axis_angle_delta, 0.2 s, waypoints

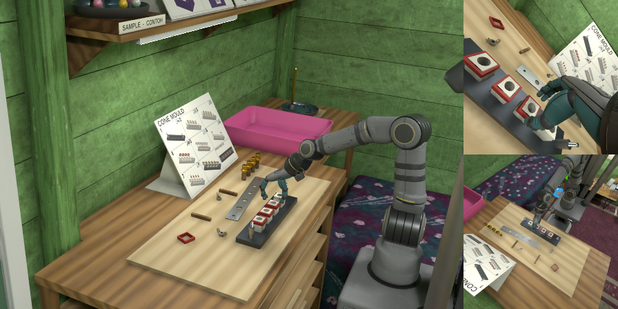R 472 -84 80, -1 1 -100, 100 2 -1, 45, tips 13 9 105, 18 67 105, 4 67 105. Base. Camera -1 1325 854, 38 -84 -39, -90 -43 5

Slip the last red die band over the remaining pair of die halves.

position: 0.0 0.0 4.3; rotation: 0.24 0.87 -0.43 0.1; gripper: 4.7; thumb: 0.0 0.1 0.0; index: 0.0 0.2 0.0; middle: 0.0 0.2 0.0
base: 0.0 0.0 0.0
